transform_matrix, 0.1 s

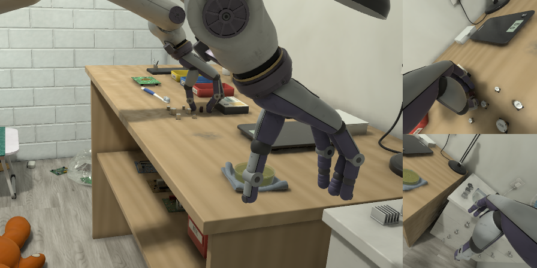R 590 -451 122, 0 0 -100, 100 6 0, 98, tips 16 -6 137, 28 108 138, 6 108 138, -17 109 134. L 728 310 17, -4 -3 -100, -96 28 3, 27, tips 17 -29 136, 24 -73 138, 5 -73 137, -14 -74 134. Camera 291 -954 368, 31 90 -31, 95 -31 6
right matrix: -0.062 0.998 0.004 0.590 0.998 0.062 0.002 -0.451 0.002 0.004 -1.000 0.122; gripper: 0.098; thumb: 0.016 -0.006 0.137; index: 0.028 0.108 0.138; middle: 0.006 0.108 0.138; ring: -0.017 0.109 0.134
left matrix: -0.275 -0.961 -0.035 0.728 -0.961 0.277 -0.031 0.310 0.039 0.025 -0.999 0.017; gripper: 0.027; thumb: 0.017 -0.029 0.136; index: 0.024 -0.073 0.138; middle: 0.005 -0.073 0.137; ring: -0.014 -0.074 0.134

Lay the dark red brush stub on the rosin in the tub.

right index: 0.027 0.108 0.138; middle: 0.005 0.109 0.138
left matrix: -0.275 -0.961 -0.035 0.728 -0.961 0.277 -0.031 0.310 0.039 0.026 -0.999 0.016; gripper: 0.028; middle: 0.005 -0.074 0.138; ring: -0.014 -0.073 0.134
